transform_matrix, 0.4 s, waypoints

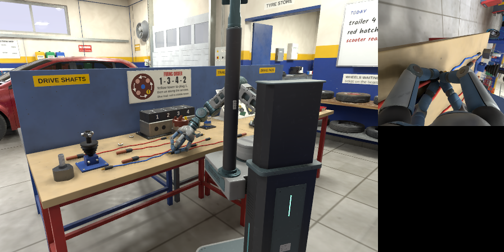R 399 289 26, -23 70 -67, 53 67 52, 8, tips 0 -18 155, 8 0 151, 0 9 151, -19 0 156. Base. Camera -838 534 500, 93 -25 -26, -26 -96 -1
matrix: -0.819 0.527 -0.226 0.399 0.236 0.670 0.704 0.289 0.522 0.524 -0.673 0.026; gripper: 0.008; thumb: 0.000 -0.018 0.155; index: 0.008 0.000 0.151; middle: 0.000 0.009 0.151; ring: -0.019 0.000 0.156
base: 0.000 0.000 0.000

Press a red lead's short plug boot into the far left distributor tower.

matrix: -0.819 0.528 -0.227 0.399 0.236 0.669 0.705 0.290 0.524 0.523 -0.672 0.057; gripper: 0.000; thumb: 0.000 -0.001 0.147; index: -0.006 0.000 0.142; middle: 0.000 -0.006 0.142; ring: 0.007 0.000 0.140
